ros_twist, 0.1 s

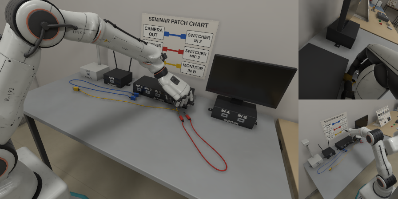R 724 -237 21, 26 1 -97, 6 -100 1, 4, tips 23 50 153, 25 85 155, 9 64 89, -14 61 79, -32 59 72. Base. Camera 41 -486 467, 73 45 -51, 56 -83 6

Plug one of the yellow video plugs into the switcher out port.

twist: {linear: {x: 0.000, y: 0.000, z: 0.000}, angular: {x: 0.00, y: 0.00, z: 0.00}}
gripper: {position: 0.000}
thumb: {thumb_x: 0.000, thumb_y: 0.000, thumb_z: 0.000}
index: {index_x: 0.000, index_y: 0.000, index_z: 0.000}
middle: {middle_x: 0.000, middle_y: 0.000, middle_z: 0.000}
ring: {ring_x: 0.000, ring_y: 0.000, ring_z: 0.000}
little: {little_x: 0.000, little_y: 0.000, little_z: 0.000}
cmd_vel: {linear: {x: 0.000, y: 0.000}, angular: {z: 0.00}}
